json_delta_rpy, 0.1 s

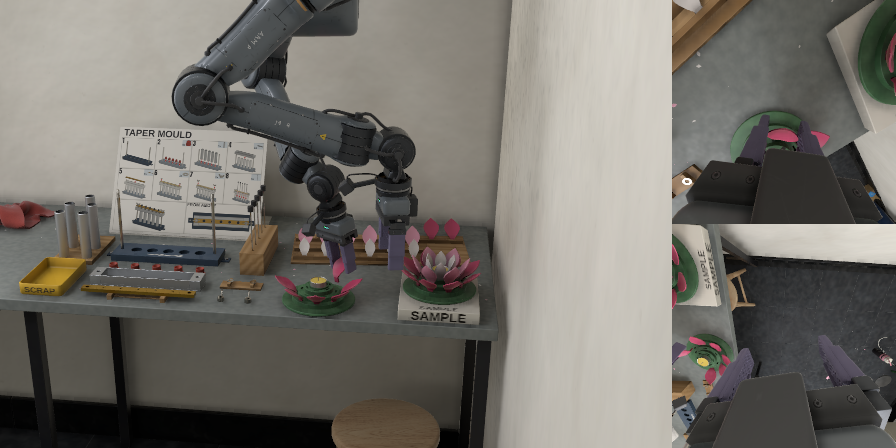R 140 -250 242, 0 0 -100, 0 -100 0, 94. L 94 98 70, 20 2 -98, 55 -83 10, 41. Base. Camera -158 -1797 898, 11 93 -36, 99 -12 1

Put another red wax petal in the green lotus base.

{"left": {"position": {"x": 0.3, "y": 0.2, "z": -3.2}, "grip": 0.39}}
